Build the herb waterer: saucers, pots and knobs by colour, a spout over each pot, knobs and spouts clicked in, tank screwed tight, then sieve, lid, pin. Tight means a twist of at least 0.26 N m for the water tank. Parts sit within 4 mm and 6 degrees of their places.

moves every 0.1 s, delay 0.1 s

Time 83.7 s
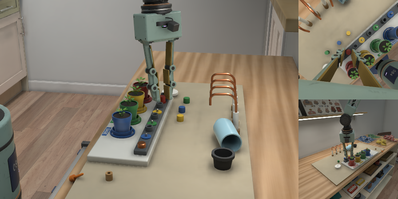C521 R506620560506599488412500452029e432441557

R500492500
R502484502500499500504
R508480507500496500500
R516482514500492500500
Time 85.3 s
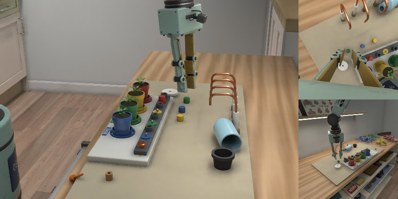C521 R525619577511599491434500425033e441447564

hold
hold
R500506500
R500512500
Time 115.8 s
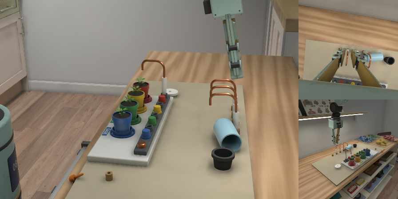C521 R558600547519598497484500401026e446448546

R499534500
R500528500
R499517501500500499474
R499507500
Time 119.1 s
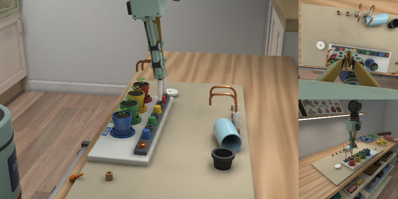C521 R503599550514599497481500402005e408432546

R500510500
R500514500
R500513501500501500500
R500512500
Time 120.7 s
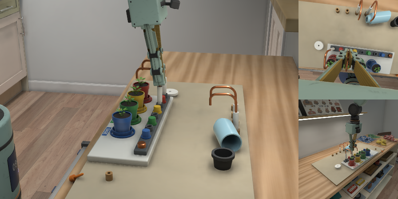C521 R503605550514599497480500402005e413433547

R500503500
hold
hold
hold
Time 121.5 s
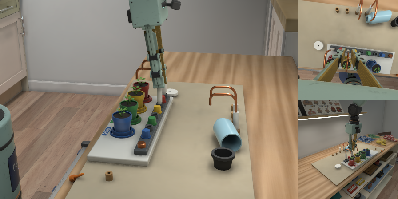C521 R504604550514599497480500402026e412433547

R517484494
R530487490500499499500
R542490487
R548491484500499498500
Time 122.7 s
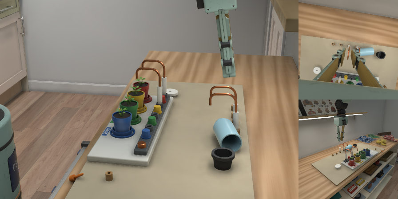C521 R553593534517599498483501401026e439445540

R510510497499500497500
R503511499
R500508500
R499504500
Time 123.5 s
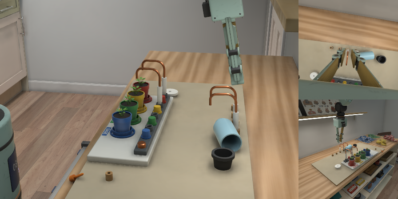C521 R555597533520598497483500401026e442446540

R500519500
R501531500
R500534500
R500528500500499500500
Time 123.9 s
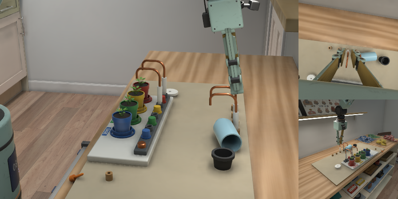C521 R556606533519598497483500401026e446448540

R500517500500499500474
R500507500
R500504500
hold
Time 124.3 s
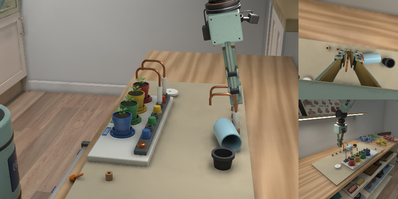C521 R556612533519598497484500401007e451451539

hold
hold
hold
R499492500
R498483500
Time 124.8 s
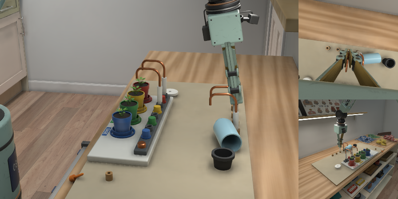C521 R556613533519598497484500401005e450451539

R496476500
R492480500
R481484500
R469489499500501501500
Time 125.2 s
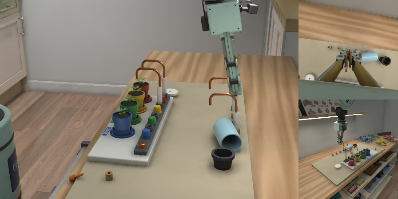C521 R553604533520598497484500401005e443447540

R457492498
R448491497501501503500
R445490497501501503500
R445490497500501504500
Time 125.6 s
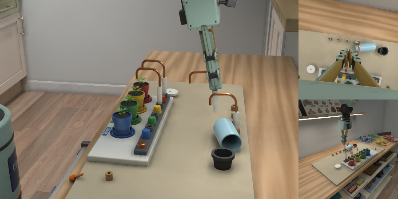C521 R535600532520598497483501401005e427439539

R445491497500501505500
R446490497500501505500
R449491497
R455492497500501504500
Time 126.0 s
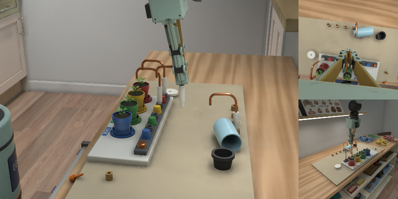C521 R512596531517598497481500402005e409432540

R466499498
R478506499
R490511500
R497511500
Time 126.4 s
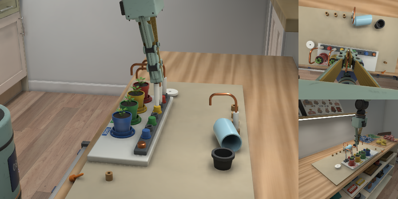C521 R499597530515599497481500402005e403431540

R501508500
R501504500
hold
hold
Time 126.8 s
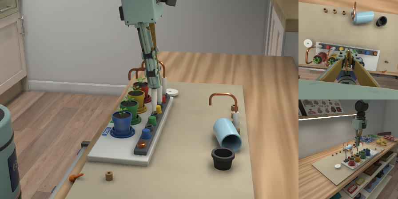C521 R499599530514599497481500402005e405431540

R500505500
R501511500
R501515500
R501513500
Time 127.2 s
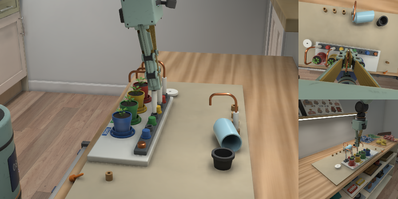C521 R500602530514599497481500402005e408432539

R500512500500501500500
R500510500
R500510500
R500512500
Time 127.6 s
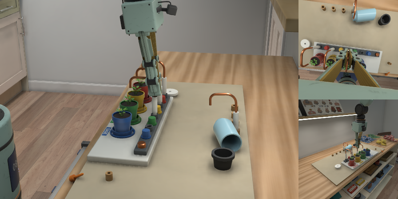C521 R500605530514599497480500402005e410433539

R500514500
R500516500
R500517500
R500519500500500500500
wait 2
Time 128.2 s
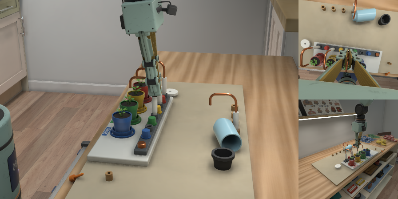C521 R500605530514599497480500402005e410433539

R500511500
R500504500500500500514
R500503500
hold
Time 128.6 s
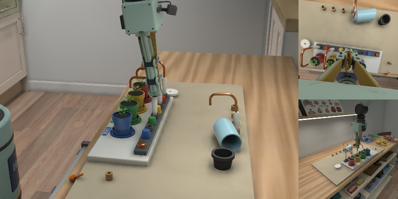C521 R500606530514599497480500402016e410433539

R500500500
R500497500500500500506
R502491500
R506485499
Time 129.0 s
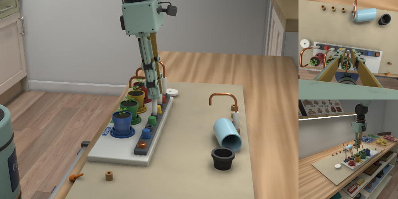C521 R500604530514599497480500402026e410433539

R517484496500500499500
R531487493
R543491491500499499500
R550491490
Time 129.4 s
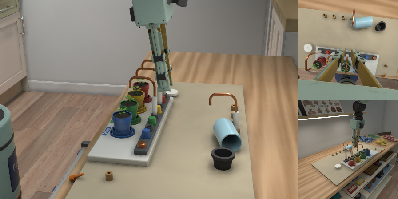C521 R511598528514599497481500402026e413434538

R553492489499499498500
R553492489499499497500
R553491489499499496500
R553492489
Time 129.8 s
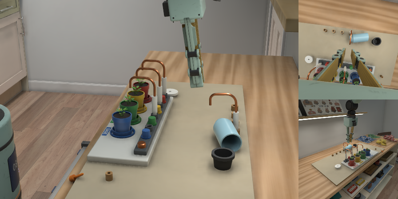C521 R533595523516599497482500402026e427439536

R549492490499499497500
R544494491499499496500
R532500493
R521507496
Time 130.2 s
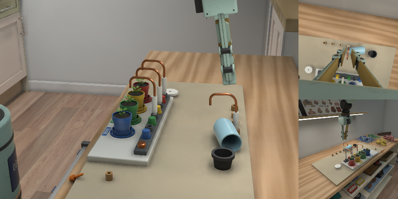C521 R551592519517598497483500401026e438444534

R510511498
R503511499
R499508500500500498500
R499504500
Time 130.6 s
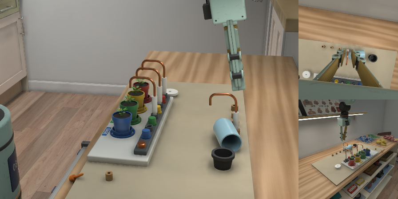C521 R553597519519598497483500401026e441446534

hold
hold
hold
hold
R500509500
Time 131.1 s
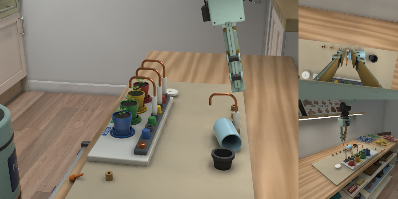C521 R553597519520598497483500401026e441446534

R500519500
R500531500
R500534500
R500528500
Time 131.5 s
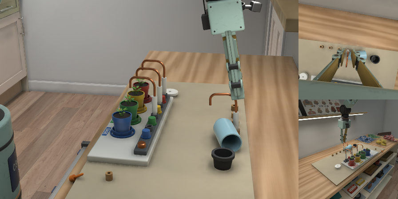C521 R553606519519598497483500401026e447449533

R500518500500499500474
R500507500
hold
R500501500
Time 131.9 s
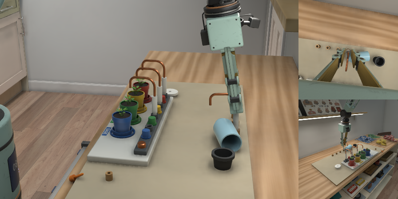C521 R553612519519598497484500401026e449451532

hold
hold
hold
hold
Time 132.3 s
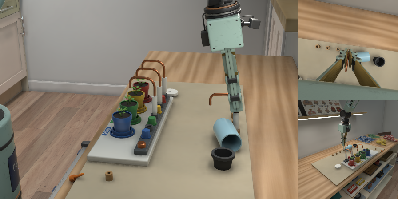C521 R553612519519598497484500401005e450451532

R499491500
R499482500
R498470500
R496466500
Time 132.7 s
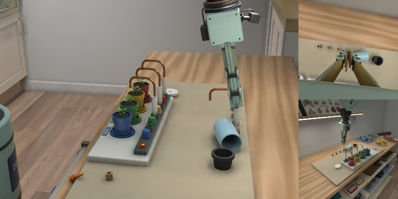C521 R553606519520598497484500401005e445448533

R486469499
R476478497500501501500
R461489494
R449494492500501502500
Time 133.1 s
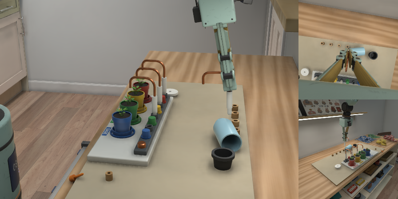C521 R546596518520598497483500401005e437444533

R442497491501501503500
R442497491501502504500
R442498491
R442498492500501504500
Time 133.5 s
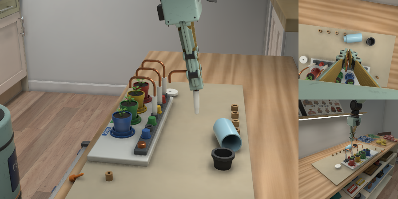C521 R523595514519598498482501402005e420436533

R444498492500501505500
R448499492
R460503494500501504500
R473508496
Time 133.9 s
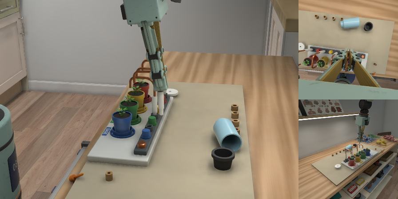C521 R500594511516599498481501402005e404431534

R487512498
R496513499
R500509500
R501505500
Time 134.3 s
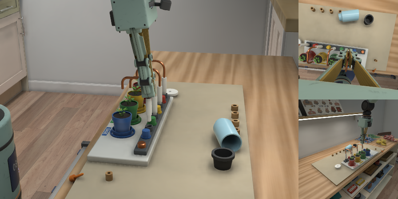C521 R495599510514599498480500402005e402431533

hold
hold
R500504499500500501500
R500510499
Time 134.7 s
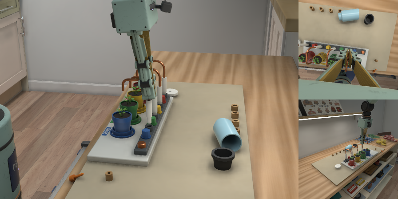C521 R495600510514599497480500402005e404431533

R500514499
R499514500
R500512499
R500510500
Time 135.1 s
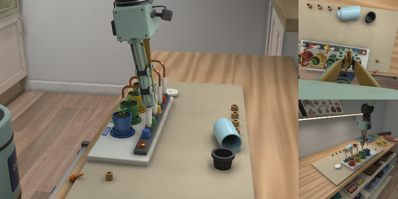C521 R495605510513599497480500402005e408432532

R500510500
R500512500
R500513500
R500515500
R500517500
R500519500
hold
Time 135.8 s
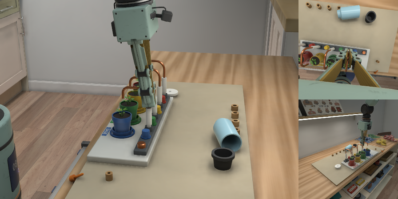C521 R495605510513599497480500402005e409433532

hold
R500511500
R500504500500500500514
R500502500
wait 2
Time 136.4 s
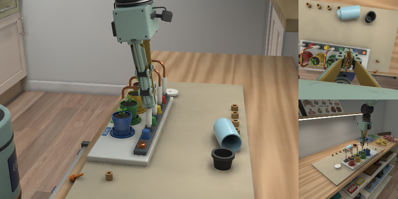C521 R495605510513599497480500402020e409433532

R500498500
R501491499500499499500
R503484498501497499540
R506482496503494497540
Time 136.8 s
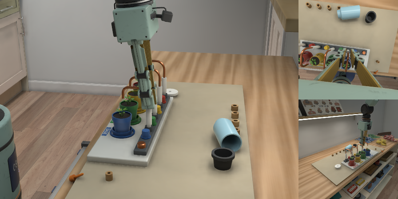C521 R496604510514599497481500402020e408432532

R511487494504491496540
R514494493506488494528
R516499493506486493500
R517504491506485492500
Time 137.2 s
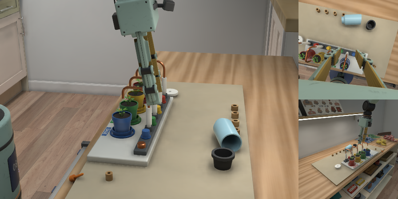C521 R499598508519598505493506400071e404432530

R517505491506485492500
R517506490507485492500
R518505491507484492500
R518506491507484491500
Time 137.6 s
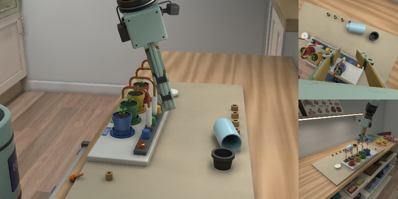C521 R507601504527594521519516403071e413435520

R518506490507484491500
R518506490507484491500
R518506491507484491500
R517506491507484491500
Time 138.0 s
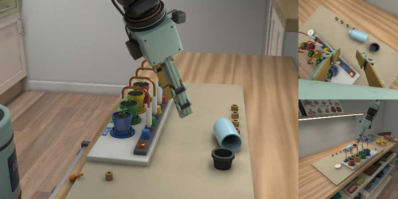C521 R515603500530588537543522412071e423441508

R517506490507484491500
R518506490508484491500
R518506491508484492500
R518506491508485492500
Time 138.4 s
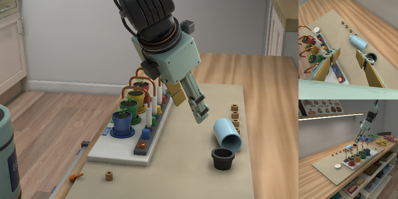C521 R522605496530580552565524428071e434450494

R518507491507485491500
R517507490507484491500
R517506491508484491500
R518506491508484492500
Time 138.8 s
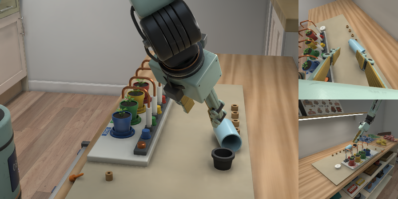C521 R529608492524571566582521447071e446462482

R518507491508485492500
R518507491508485491500
R517507491508485491500
R517506491508484492500
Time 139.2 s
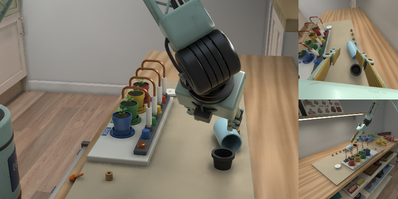C521 R536610489516562576593517467071e455473474

R518507492508484492500
R517507491507485492500
R517507492507486492500
R514508493507488493500
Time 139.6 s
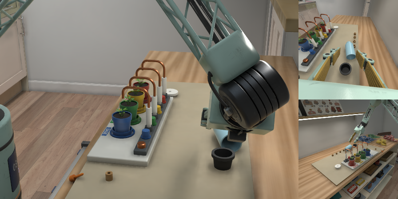C521 R544612484502553585600507494071e471494465

R511513495506491495500
R506514497504495497500
R503514500
R500510501501500499500
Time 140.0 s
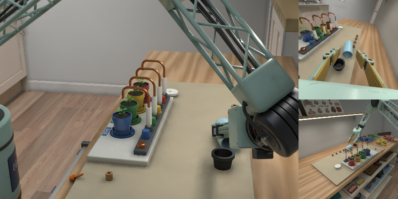C521 R548617482494547588600501506071e477504462

R500505500
R500502499
R500500500
hold
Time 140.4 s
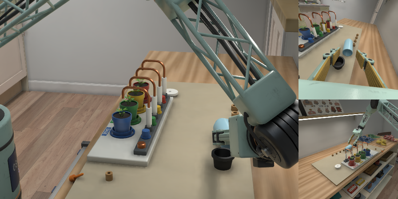C521 R548619482494546588600500507071e478506461

hold
R500501501
R499505509
R499510518
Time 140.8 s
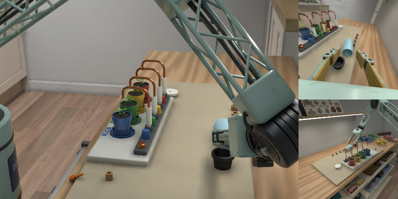C521 R548620483495546588600500506071e478506462

R498515529
R497517533
R497514528499501500500
R499509517499501500474
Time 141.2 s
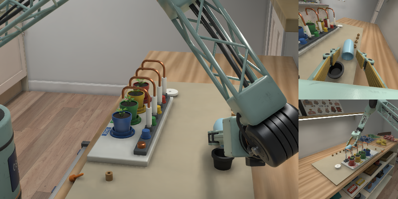C521 R547626494495546589600500506071e480505466

R499504507
R500503502
hold
R500500500
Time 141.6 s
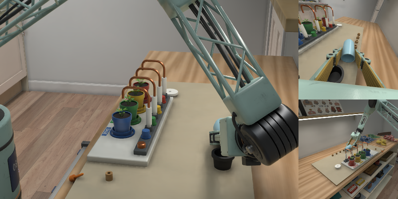C521 R546628497495547588600500505054e481504468

hold
hold
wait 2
R499491501
R496481500498500500500
